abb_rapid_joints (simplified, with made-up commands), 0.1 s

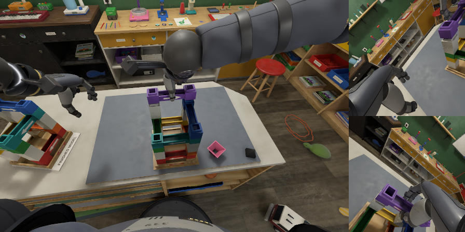R joints 119 15 -106 115 74 -71 94, 463 39 283, 1 -1 -100, 98 19 1, 22, tips 14 27 124, 23 64 125, 6 65 125, -10 43 56, -22 42 51. L joints 116 91 -102 138 78 -71 40, 403 307 271, 0 0 -100, -98 18 0, 56, tips 15 -11 125, 24 -83 126, 6 -82 125, -10 -40 66, -22 -39 59. Torso joints 627. Base. Head 4 53. Camera 124 5 610, 60 4 -80, 7 -100 0
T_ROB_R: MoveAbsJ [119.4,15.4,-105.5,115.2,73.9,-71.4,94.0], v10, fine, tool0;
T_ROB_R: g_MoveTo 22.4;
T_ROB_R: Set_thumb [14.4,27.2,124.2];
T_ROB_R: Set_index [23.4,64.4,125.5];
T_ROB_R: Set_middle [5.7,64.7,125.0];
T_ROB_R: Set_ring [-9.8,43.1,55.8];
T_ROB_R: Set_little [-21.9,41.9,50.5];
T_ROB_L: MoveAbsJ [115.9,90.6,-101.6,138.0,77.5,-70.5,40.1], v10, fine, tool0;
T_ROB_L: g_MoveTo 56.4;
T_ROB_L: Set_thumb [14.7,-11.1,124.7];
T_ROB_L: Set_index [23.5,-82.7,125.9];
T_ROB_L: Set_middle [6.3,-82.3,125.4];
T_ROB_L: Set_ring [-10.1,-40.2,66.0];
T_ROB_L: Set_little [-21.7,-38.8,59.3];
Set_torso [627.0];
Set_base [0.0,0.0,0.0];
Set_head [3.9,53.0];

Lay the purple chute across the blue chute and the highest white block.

T_ROB_R: MoveAbsJ [118.4,15.3,-106.1,115.9,72.3,-71.1,95.3], v80, fine, tool0;
T_ROB_R: g_MoveTo 7.5;
T_ROB_R: Set_thumb [16.8,51.0,116.3];
T_ROB_R: Set_index [21.7,51.6,121.4];
T_ROB_R: Set_middle [6.1,54.5,121.1];
T_ROB_R: Set_ring [-10.0,42.5,56.1];
T_ROB_R: Set_little [-21.3,41.4,51.3];
T_ROB_L: MoveAbsJ [115.9,90.7,-101.6,138.0,77.5,-70.5,40.0], v10, fine, tool0;
T_ROB_L: g_MoveTo 56.9;
T_ROB_L: Set_thumb [15.0,-10.8,124.7];
T_ROB_L: Set_index [23.5,-82.1,125.8];
T_ROB_L: Set_middle [6.3,-82.5,125.4];
T_ROB_L: Set_ring [-10.2,-40.2,65.4];
T_ROB_L: Set_little [-21.4,-38.7,59.3];
Set_head [3.7,53.0];
